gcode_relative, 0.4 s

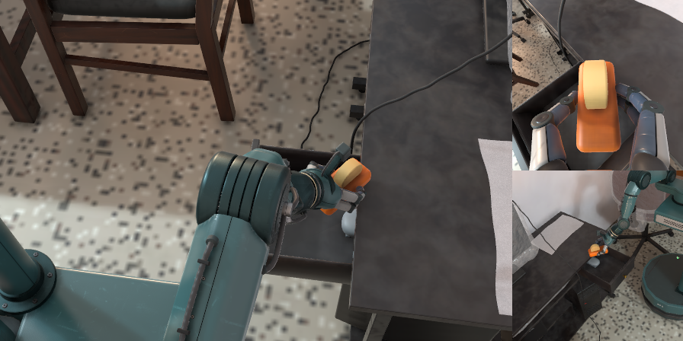R 352 462 152, 44 56 -70, 78 -62 -1, 44, tips 0 -29 122, 10 29 122, -10 28 123. Camera 314 -127 1138, -10 51 -85, 99 14 -3

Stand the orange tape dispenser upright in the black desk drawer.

G91 G1 X-36.8 Y29.4 Z-5.2 A-0.2 B-0.2 C-9.7 S28.9
